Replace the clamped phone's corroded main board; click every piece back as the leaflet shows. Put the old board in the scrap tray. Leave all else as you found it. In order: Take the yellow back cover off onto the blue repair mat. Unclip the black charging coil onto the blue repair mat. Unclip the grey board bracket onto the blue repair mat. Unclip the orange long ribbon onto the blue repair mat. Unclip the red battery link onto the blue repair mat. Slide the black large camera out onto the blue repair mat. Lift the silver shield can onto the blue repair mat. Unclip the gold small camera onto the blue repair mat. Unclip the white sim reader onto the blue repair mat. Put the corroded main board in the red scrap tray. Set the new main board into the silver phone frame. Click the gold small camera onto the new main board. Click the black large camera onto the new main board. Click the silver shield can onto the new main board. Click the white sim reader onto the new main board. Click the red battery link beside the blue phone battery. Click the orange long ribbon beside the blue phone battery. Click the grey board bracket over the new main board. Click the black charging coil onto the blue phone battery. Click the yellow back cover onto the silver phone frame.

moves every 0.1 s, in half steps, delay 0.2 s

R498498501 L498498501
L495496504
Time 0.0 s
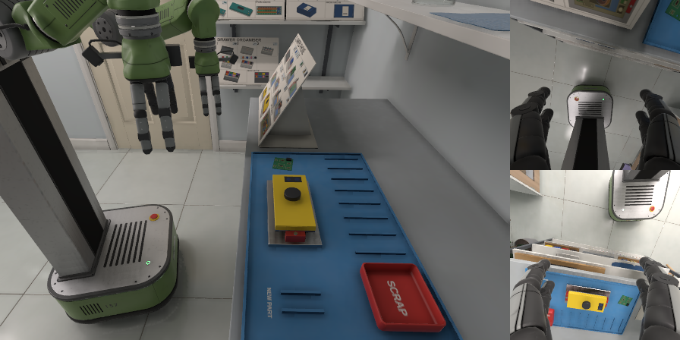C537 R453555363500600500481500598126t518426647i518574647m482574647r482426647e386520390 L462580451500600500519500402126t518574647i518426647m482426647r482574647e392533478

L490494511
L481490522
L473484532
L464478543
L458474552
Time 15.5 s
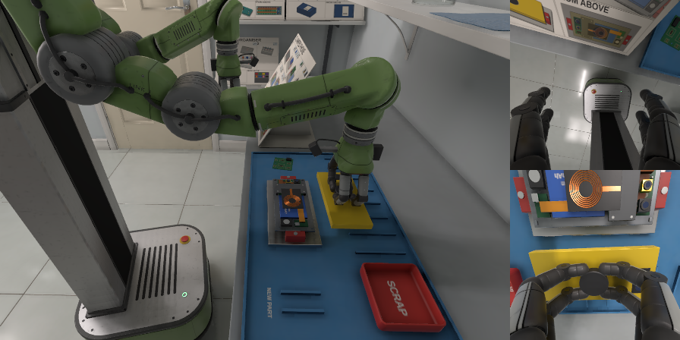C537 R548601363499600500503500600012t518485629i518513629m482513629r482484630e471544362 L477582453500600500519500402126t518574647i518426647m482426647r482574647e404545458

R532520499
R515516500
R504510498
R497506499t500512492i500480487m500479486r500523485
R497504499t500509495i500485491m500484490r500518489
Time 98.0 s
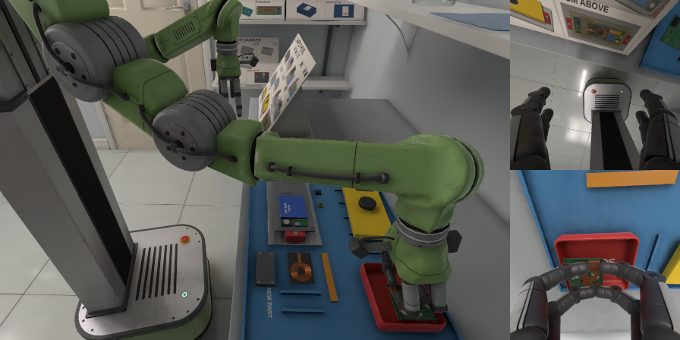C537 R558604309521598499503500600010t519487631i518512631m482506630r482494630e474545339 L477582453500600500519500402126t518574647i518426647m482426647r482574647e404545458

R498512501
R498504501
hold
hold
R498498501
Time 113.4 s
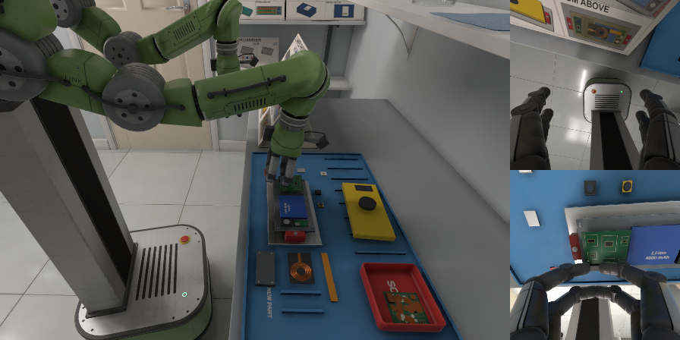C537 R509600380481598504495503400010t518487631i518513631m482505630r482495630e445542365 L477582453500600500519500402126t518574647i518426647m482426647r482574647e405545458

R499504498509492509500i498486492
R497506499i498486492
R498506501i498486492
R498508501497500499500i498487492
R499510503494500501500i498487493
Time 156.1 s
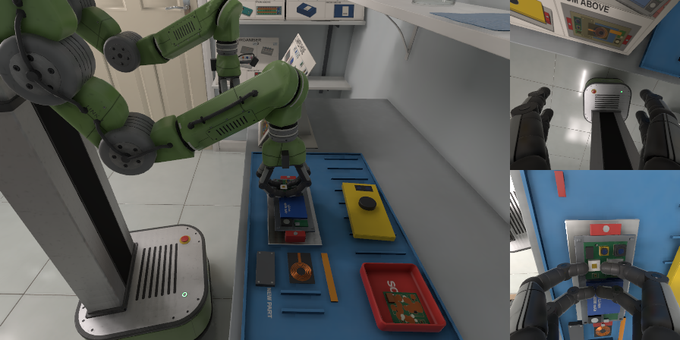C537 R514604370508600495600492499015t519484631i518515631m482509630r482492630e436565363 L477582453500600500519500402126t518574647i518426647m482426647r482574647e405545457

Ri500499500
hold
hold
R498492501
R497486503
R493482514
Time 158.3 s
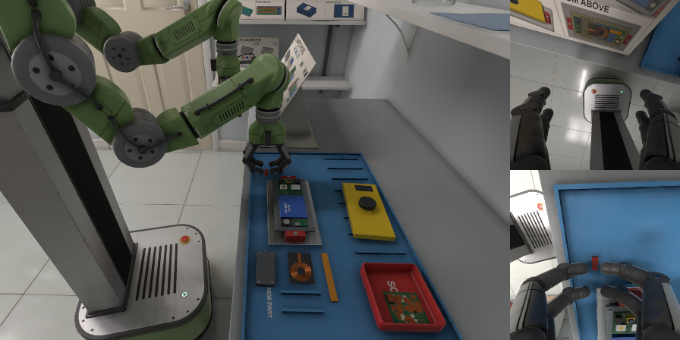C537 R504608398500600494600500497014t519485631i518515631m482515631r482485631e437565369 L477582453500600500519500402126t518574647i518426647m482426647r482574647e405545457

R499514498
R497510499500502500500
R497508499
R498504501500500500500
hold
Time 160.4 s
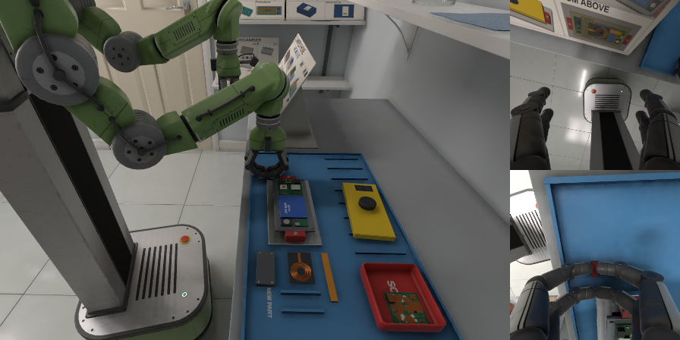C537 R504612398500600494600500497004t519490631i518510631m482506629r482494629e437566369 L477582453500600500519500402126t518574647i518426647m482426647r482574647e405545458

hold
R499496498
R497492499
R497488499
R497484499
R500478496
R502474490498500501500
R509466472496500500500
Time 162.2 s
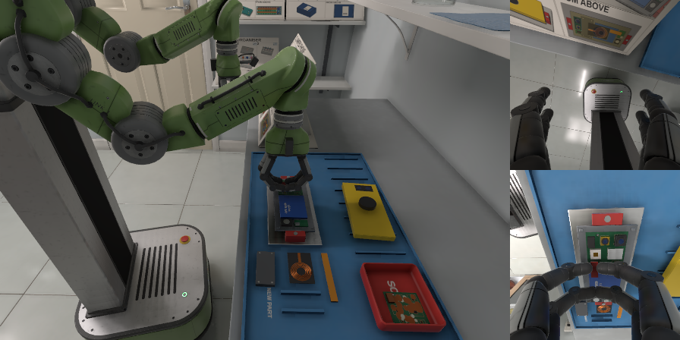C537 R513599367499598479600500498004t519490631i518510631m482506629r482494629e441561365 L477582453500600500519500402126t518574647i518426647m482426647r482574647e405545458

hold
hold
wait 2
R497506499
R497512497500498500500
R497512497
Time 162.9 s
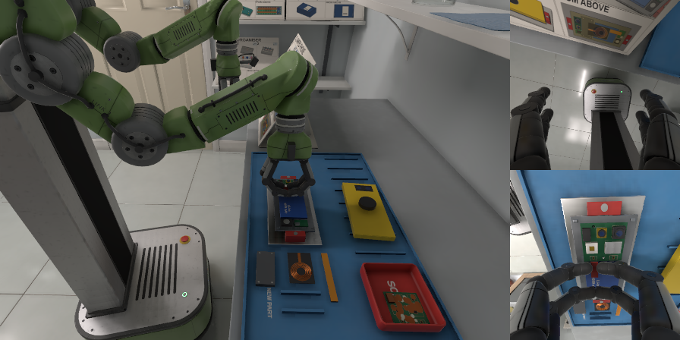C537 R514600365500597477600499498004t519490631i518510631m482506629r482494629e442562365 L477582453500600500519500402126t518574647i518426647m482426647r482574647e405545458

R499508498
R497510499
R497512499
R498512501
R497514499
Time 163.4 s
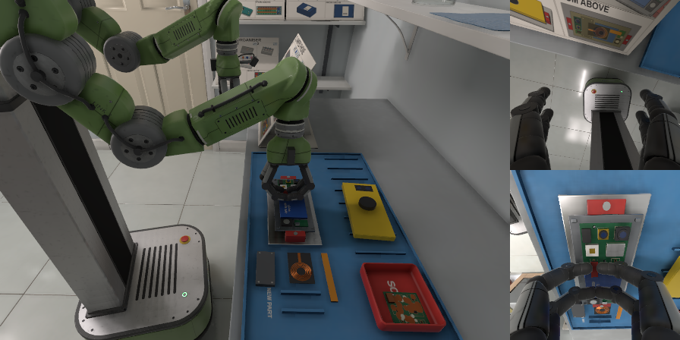C537 R514603365500597477600499498004t519490630i518510631m482506629r482494629e441563365 L477582453500600500519500402126t518574647i518426647m482426647r482574647e405545458

R497514499
hold
R497502497
R497494497
hold
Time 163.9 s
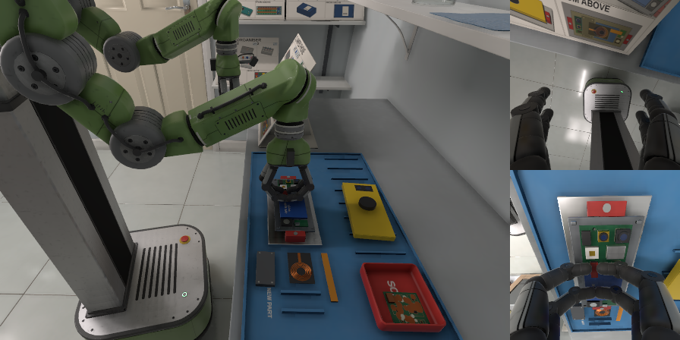C537 R514604365501598478600499499005t519489629i518510630m482506629r482494629e441563365 L477582453500600500519500402126t518574647i518426647m482426647r482574647e405545457

R498494496
hold
hold
R497498499
hold
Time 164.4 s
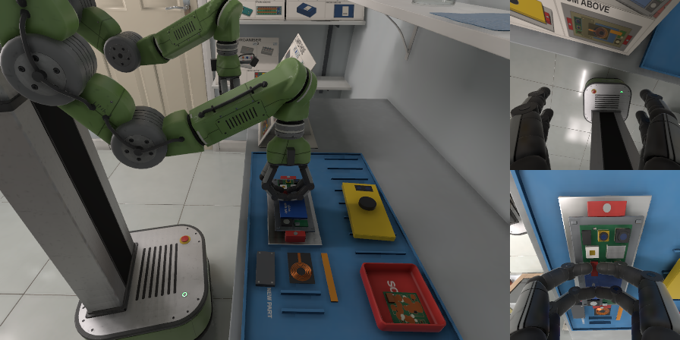C537 R514603365500597477600500499004t519490631i518510631m482506629r482494629e441563365 L477582453500600500519500402126t518574647i518426647m482426647r482574647e405545458

hold
hold
R498498501
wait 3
Rt500507496m500493496r500507496
Rt500503498i500494497m500497498r500503498
Rt500499500i500500501m500501500r500499500
Ri500501500m500502500r500498500
Rt500498500i500502500m500503500r500497500
R497500499t500497500i500503500m500503500r500497500
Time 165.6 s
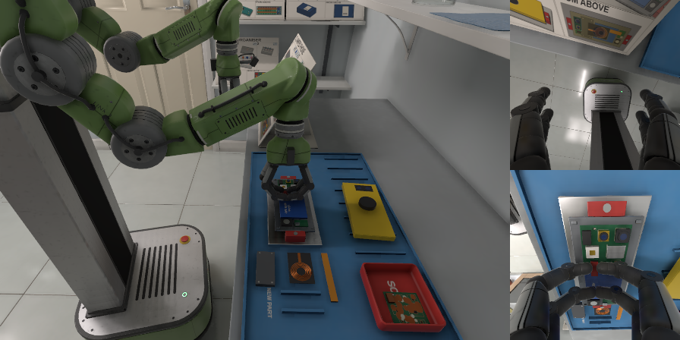C537 R514603365500597477600499498004t519490631i518510631m482507629r482494629e441563365 L477582453500600500519500402126t518574647i518426647m482426647r482574647e405545457

Rt500495500i500505500m500507501r500492501
Rt500497500i500504499
Rm500505501
hold
hold
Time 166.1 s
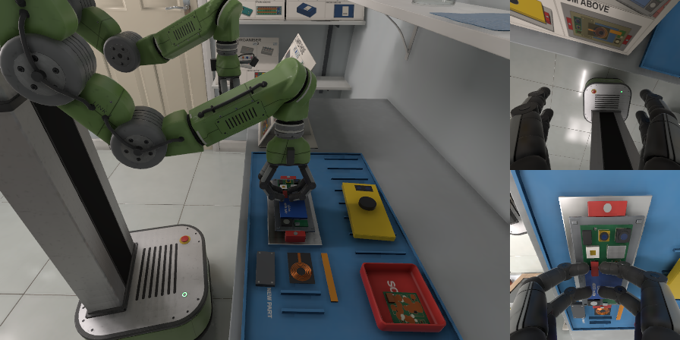C537 R514603365500597477600499499013t519485631i518514631m482513630r482487630e441563365 L477582453500600500519500402126t518574647i518426647m482426647r482574647e405545457

hold
R499490498
R499484494
R503482483
R507484468
R516488449
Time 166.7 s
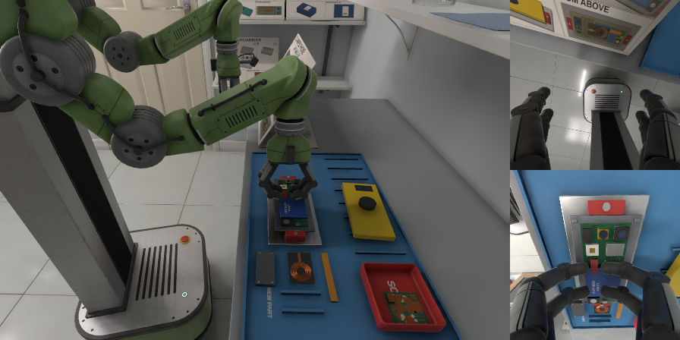C537 R514602365500597477600499498015t519485631i518515630m482515630r482484630e441562365 L477582453500600500519500402126t518574647i518426647m482426647r482574647e405545458

R522494428
R529502414
R530506405502500499500
R531508403
R531510403
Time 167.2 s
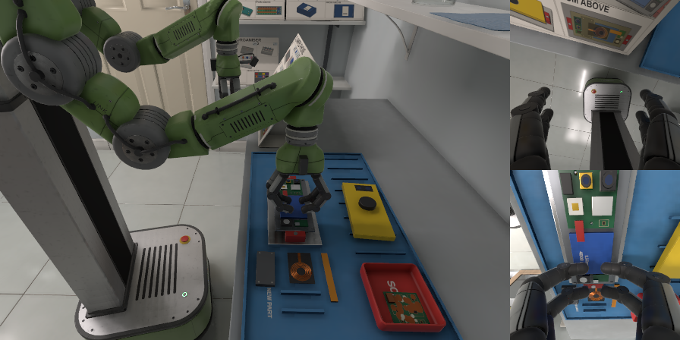C537 R519600350500597478600500498015t519485631i518515630m482515630r482484630e445561362 L477582453500600500519500402126t518574647i518426647m482426647r482574647e405545458

R530512407
R528514411
R523516424499500498500
R517516442
R512514464
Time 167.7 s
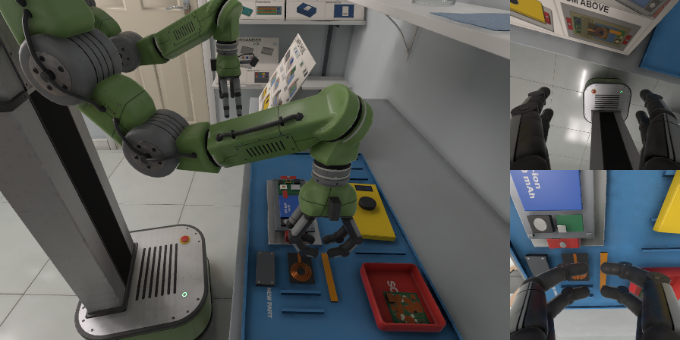C537 R526603328500598479600500498015t519485631i518515630m482515630r482484630e454560354 L477582453500600500519500402126t518574647i518426647m482426647r482574647e405545458

R506512480
R502506490
hold
hold
hold
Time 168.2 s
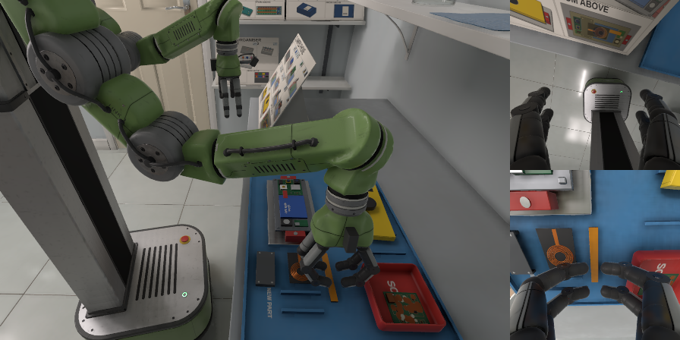C537 R530607317500598479600500498015t519485631i518515630m482515630r482484630e457559350 L477582453500600500519500402126t518574647i518426647m482426647r482574647e405545458

hold
hold
R497498503
hold
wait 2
R498506501500502500500
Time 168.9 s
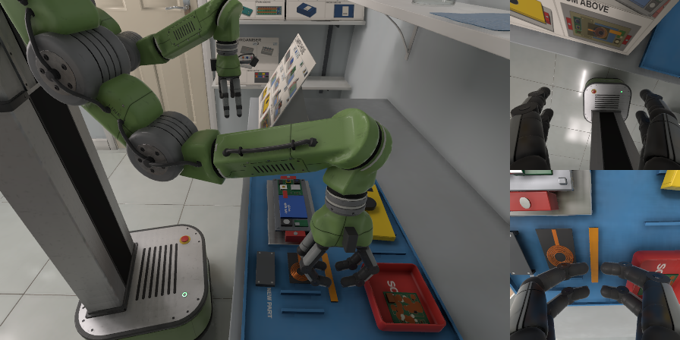C537 R530607317500598479600499498015t519485631i518515630m482515630r482484630e457559350 L477582453500600500519500402126t518574647i518426647m482426647r482574647e405545458

R496514502
R496516502500502500500
R498514501
R498510501
R498506501
R498502501
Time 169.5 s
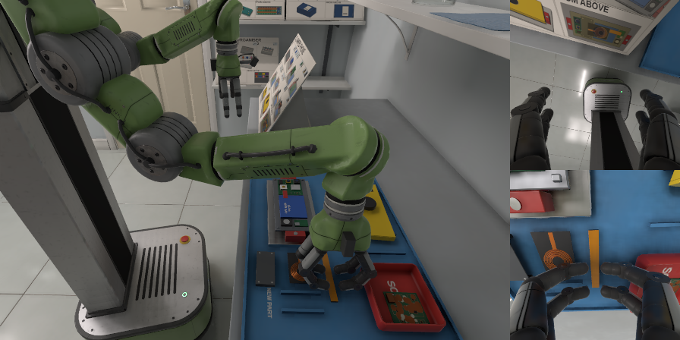C537 R530610317500598479600500497015t519485631i518515630m482515630r482484630e456560351 L477582453500600500519500402126t518574647i518426647m482426647r482574647e405545458

hold
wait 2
Rt500506500i500495500m500495500r500505500
hold
Rt500506500m500495500
Rt500504500i500495500m500495500r500505500
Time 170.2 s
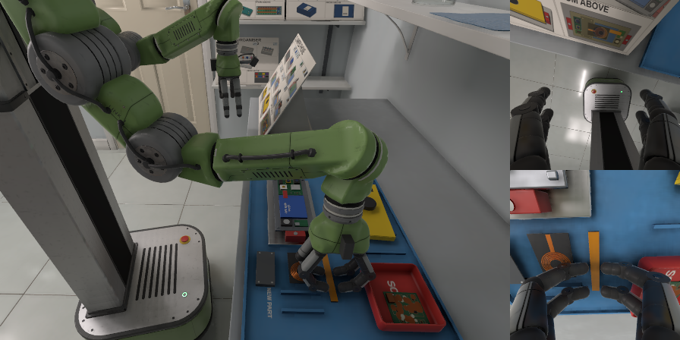C537 R530611317500598479600500497013t519486631i518515630m482515630r482485630e456560351 L477582453500600500519500402126t518574647i518426647m482426647r482574647e405545458

Rt500499499i500499500m500495500r500505500
Ri500500499m500495500r500505500
Ri500500499m500496500r500505500
Rt500503499i500495498m500498498r500502498
Rt500506498i500492497m500495496r500505496
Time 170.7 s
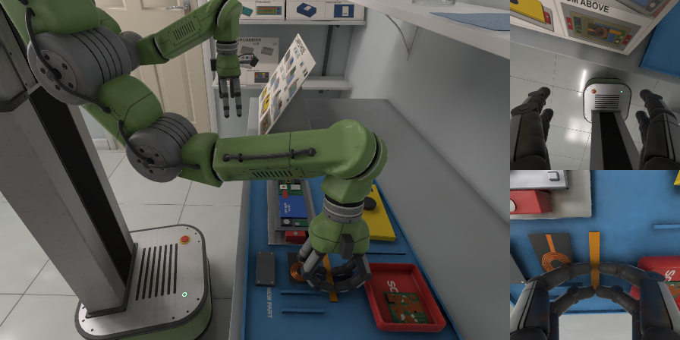C537 R530611317500598479600500497007t519489631i518512631m482507631r482492631e456560351 L477582453500600500519500402126t518574647i518426647m482426647r482574647e405545458

Rt500500501i500499500m500497499r500503499
Rt500502499i500497498m500497499r500504499
Rt500504497i500493496m500493497r500507497
Rt500506496i500490494m500490494r500510494
hold
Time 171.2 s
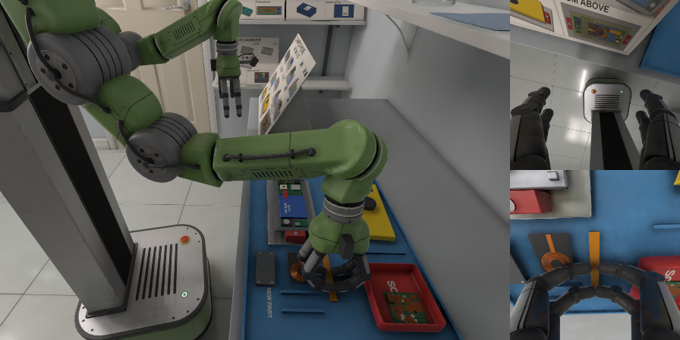C537 R530611317500598479600500497006t519489631i518511631m482506631r482494631e456560351 L477582453500600500519500402126t518574647i518426647m482426647r482574647e405545458

Rt500507496i500489494m500490494
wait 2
R498496501
R498492501
R498488501
R498484501
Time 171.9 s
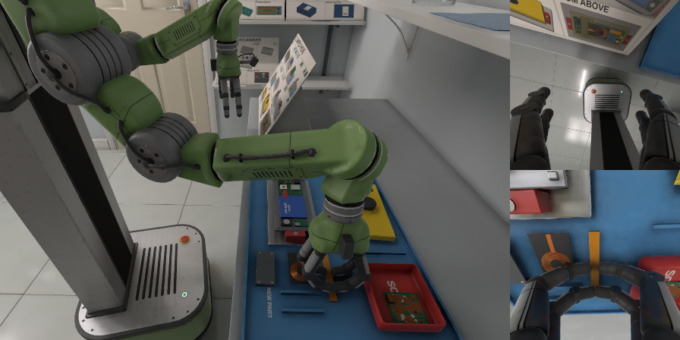C537 R530611317500598479600500497006t519489631i518511631m482506630r482494630e456560351 L477582453500600500519500402126t518574647i518426647m482426647r482574647e405545458

R497476503
R495468513
R491460533
R485458555
R480462582
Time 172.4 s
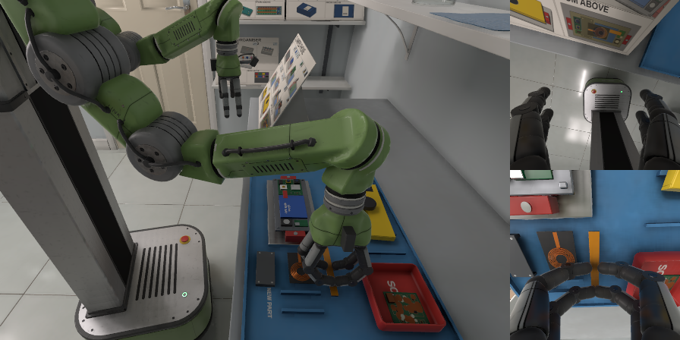C537 R530607318500598479600499497006t519489631i518511631m482506630r482494630e456559351 L477582453500600500519500402126t518574647i518426647m482426647r482574647e405545458

R477470600
R474480608
R475490606
R478500591
R482506572
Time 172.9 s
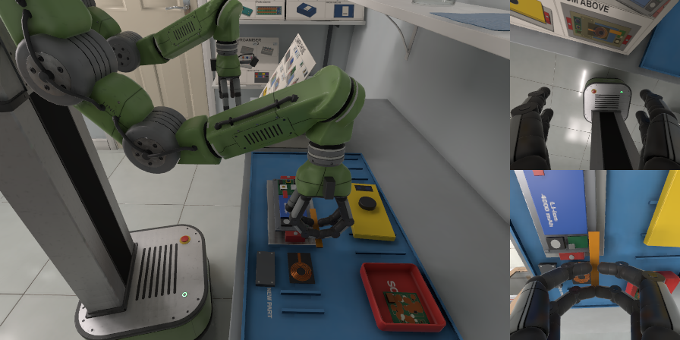C537 R525598338500598478600499497006t519489631i518511631m482506630r482494630e451560358 L477582453500600500519500402126t518574647i518426647m482426647r482574647e405545458

R487510548
R493512527
R495508513
hold
hold
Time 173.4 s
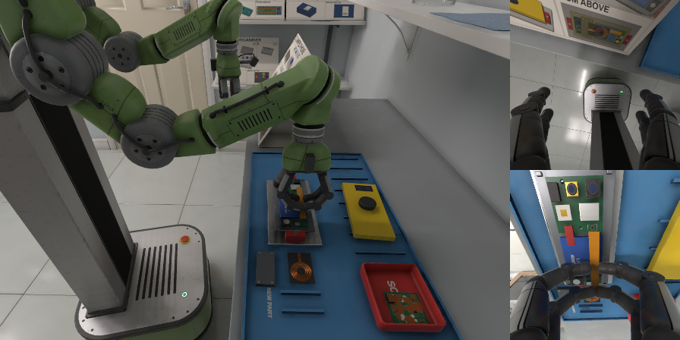C537 R521600354500598478600499497006t519489631i518511631m482506630r482494630e448561363 L477582453500600500519500402126t518574647i518426647m482426647r482574647e405545457

hold
hold
hold
R499498498
hold
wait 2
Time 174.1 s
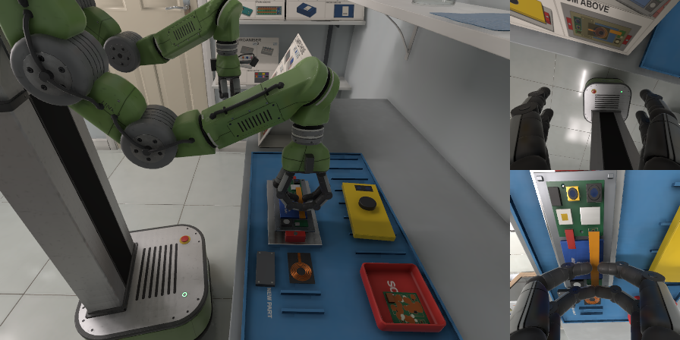C537 R521600355500598479600500497006t519489631i518511631m482506630r482494630e447561363 L477582453500600500519500402126t518574647i518426647m482426647r482574647e405545458

R498506501
R498512501500498500500
R498512501
R500508500
R500506500
hold
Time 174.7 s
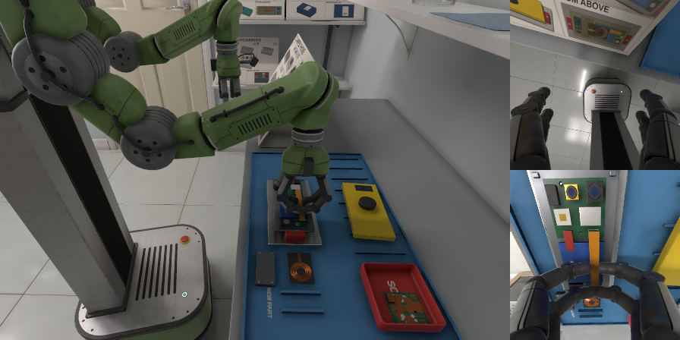C537 R521602355500598479600500498006t519489631i518511631m482506630r482494630e447562363 L477582453500600500519500402126t518574647i518426647m482426647r482574647e405545458

R497502499
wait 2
Rt500504498i500495497m500495497r500505497
Rt500500501i500499500m500499500r500501500
Rt500499500i500501500m500501500r500499500
Rt500498500i500502500m500502500r500498500
Rt500497500i500503500m500502499r500498499
Rt500496500i500504500m500503499r500497499
Rt500493501i500508501m500508500r500492500
Rt500493500i500508500
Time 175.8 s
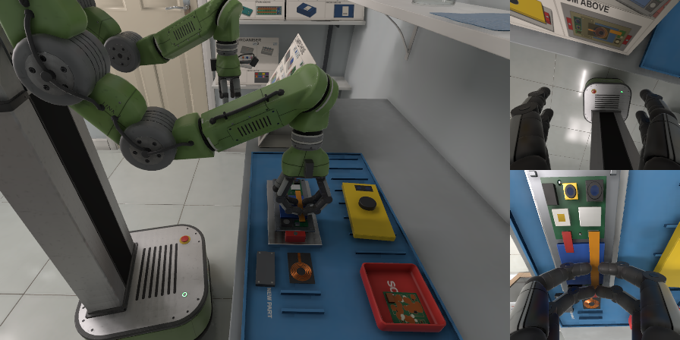C537 R521603355500598479600500498008t519488630i518512630m482508631r482492631e447562363 L477582453500600500519500402126t518574647i518426647m482426647r482574647e405545458

Rt500494500
Ri500505500
Rt499498501i500499500
Ri500496500
Ri500495500
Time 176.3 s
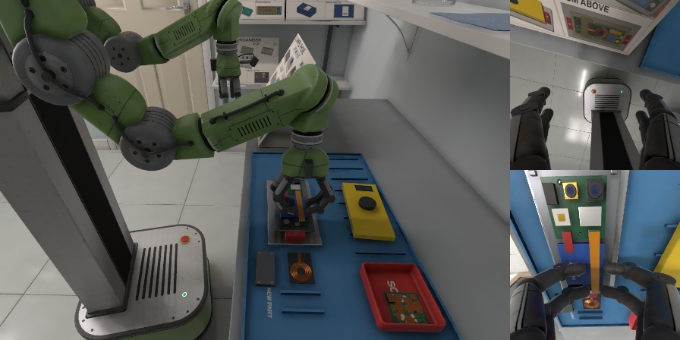C537 R521603355500598479600500498024t519481630i518521630m482515631r482485631e447562363 L477582453500600500519500402126t518574647i518426647m482426647r482574647e405545457

Rt500500501
hold
R498496501t500501500m500498499r500502499
R498492501t500504499i500495498m500495498r500505498
R505490506511500500500t500506498i500491496m500491496r500509496
R516494515528502498500t500507497i500491495m500492496r500508496
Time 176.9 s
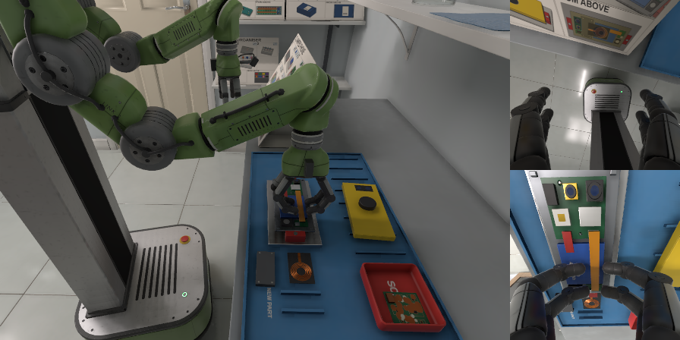C537 R521603355500598479600500498021t518481631i518518631m482515631r482484631e447562363 L477582453500600500519500402126t518574647i518426647m482426647r482574647e405545458

R519502518534502498500t500500501i500502501m500505501r500496501
R515508513526500499500r500493503
R508510507515500500500m500508503
R502512504
R498512501m500501501
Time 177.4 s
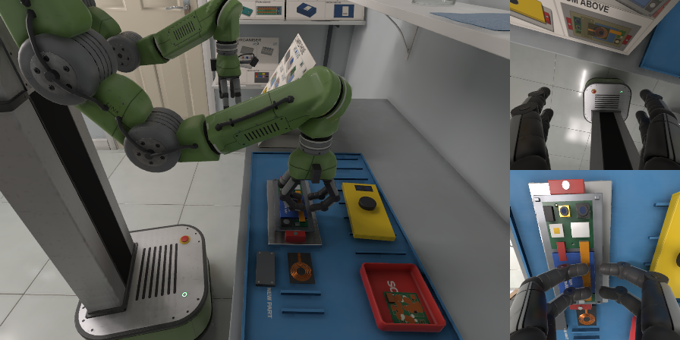C537 R524603358500600497600500497012t518485630i518513629m482513629r482488629e450562360 L477582453500600500519500402126t518574647i518426647m482426647r482574647e405545458

R496514500r500499501
R497514499r500498502
R497514499t501499502
R498506501t501499503r500497503
R498496501
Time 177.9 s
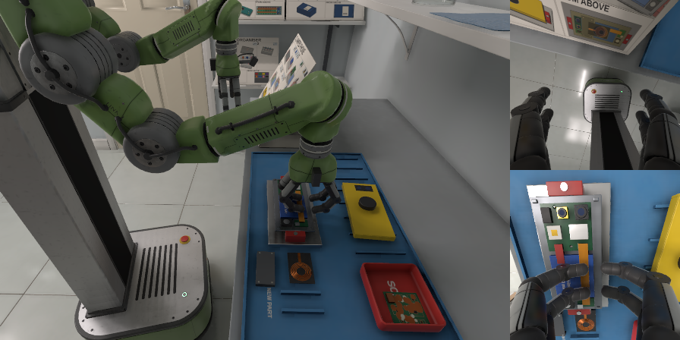C537 R525605359501600500600499497015t518484629i518515630m482516631r482485629e450562360 L477582453500600500519500402126t518574647i518426647m482426647r482574647e405545457

R498492501t500499503r500497503
Rr500497503
hold
Rr500500501
Rt500500499r500500499
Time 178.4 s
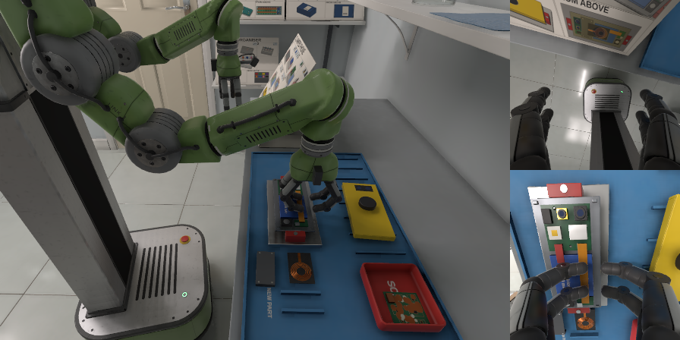C537 R525604359500600500600500497016t519484632i518515630m482516631r482483632e451562360 L477583453500600500519500402126t518574647i518426647m482426647r482574647e405545457

Rr500501499
Rt500498499i500503501m500502500r500498499
R497492499t500492499i500509500m500508500r500493499
R497484497t500489500i500512500m500511500r500489499
R492482486497500499500
R482484471496500500500
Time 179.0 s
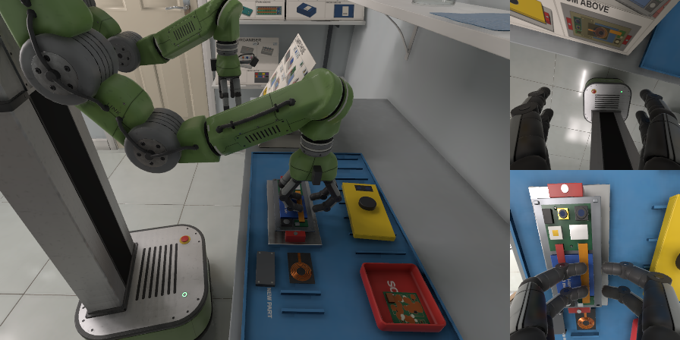C537 R525603359500600500600500497021t519481631i518518631m482518631r482481631e450562360 L477582453500600500519500402126t518574647i518426647m482426647r482574647e405545458

R471488450494500501500r500498500
R463494433492500501500
R457500419489500500500
R451502412487500501500
R450506409486500502500
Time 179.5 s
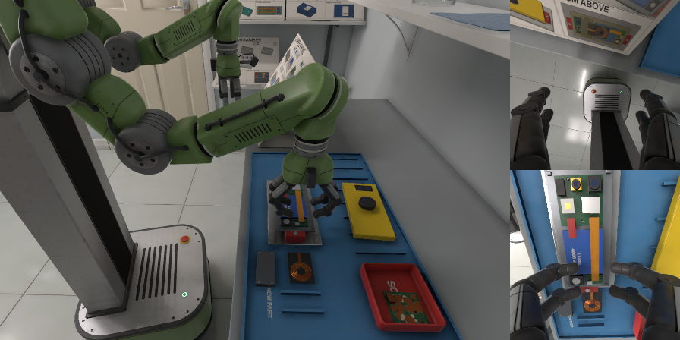C537 R520600349500600496600499497039t519472631i518528630m482527631r482473630e446562358 L477582453500600500519500402126t518574647i518426647m482426647r482574647e405545458

R450508409486500502500
R451512410487500499500
R453514416487500501500
R459516429489502500500
R468514444491502500500
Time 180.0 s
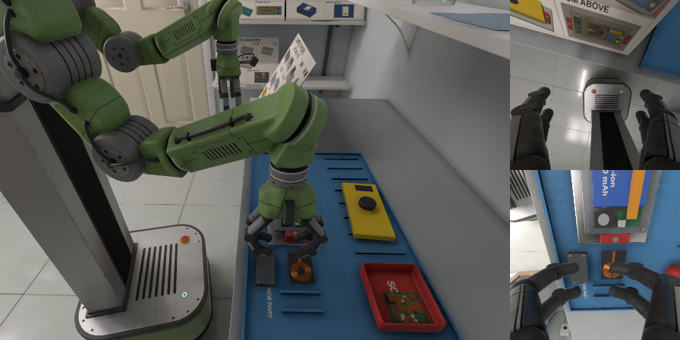C537 R508602326500599486600499497039t519472631i518528630m482527631r482473630e437564356 L477582453500600500519500402126t518574647i518426647m482426647r482574647e405545457

R479514463494500501500
R488512479
R494508492
R497502497497500499500
hold
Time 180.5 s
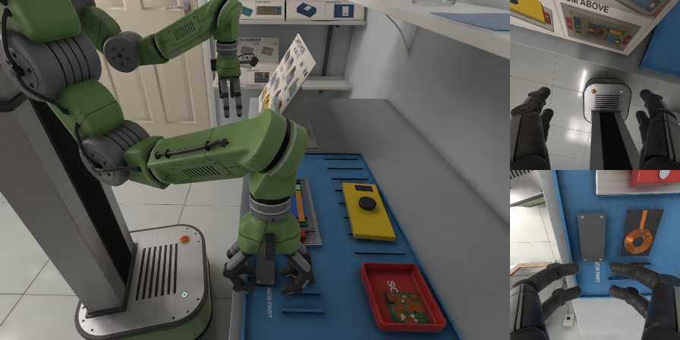C537 R501606313499598480600500497039t519472631i518528630m482527631r482473630e433566355 L477582453500600500519500402126t518574647i518426647m482426647r482574647e405545457

hold
R498506501500504500500
R496514500500506500500
R496516500
R497512499
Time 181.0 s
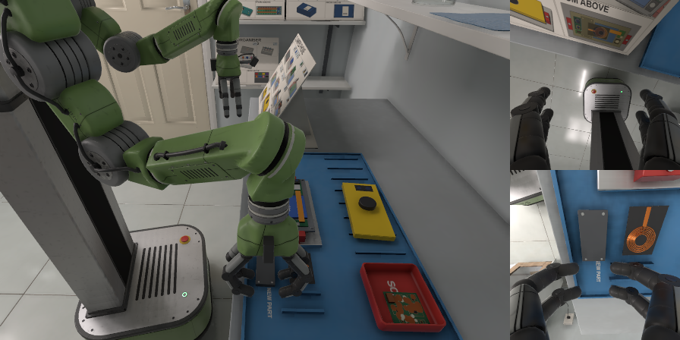C537 R500607312500598479600500496039t519472631i518528630m482527631r482473630e433566355 L477582453500600500519500402126t518574647i518426647m482426647r482574647e405545457

R497508499
R496508502
hold
hold
hold
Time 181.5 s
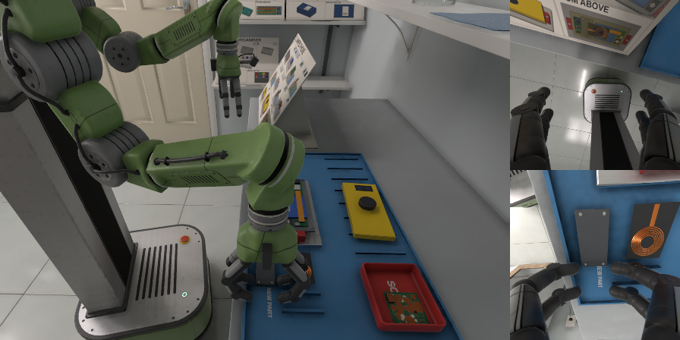C537 R500610312499598479600500494039t519472631i518528630m482527631r482473630e432566355 L477582453500600500519500402126t518574647i518426647m482426647r482574647e405545457

Rt500507500i500495500m500494500r500505500
Ri500489500m500489500r500511500
Rm500493500
Ri500495500m500495500r500505500
Rt500498499i500498499m500499499
Rt500501498i500494497m500495498r500503498
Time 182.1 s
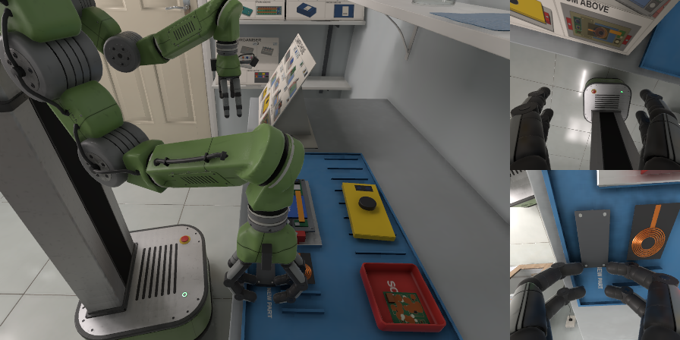C537 R500610312499598479600500494029t519477631i518522631m482519631r482481630e432567356 L477582453500600500519500402126t518574647i518426647m482426647r482574647e405545457

Rt500504497i500490495m500492496r500507496
Rt500506496i500490495m500491495r500508495
Rt500509497i500488495m500491497r500508497
Ri500487495r500506499
Rt500510497
